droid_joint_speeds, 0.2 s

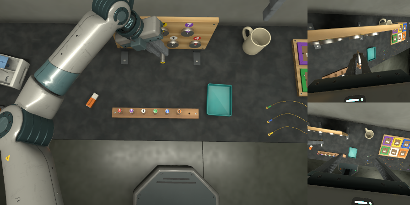R joints 91 25 -64 76 84 -116 50, 699 -180 458, 0 0 -100, 0 -100 0, 128. L joints 66 31 -62 78 88 -81 39, 705 122 225, 0 -48 -88, 0 -88 48, 15. Torso joints 894. Camera 395 143 928, 20 1 -98, 2 -100 0

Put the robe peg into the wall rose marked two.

[0.00, 0.00, 0.00, 0.02, 0.00, -0.01, 0.02, 0.00, 0.02, -0.02, 0.01, -0.07, 0.01, -0.01, -0.04, 1.00, 0.000]
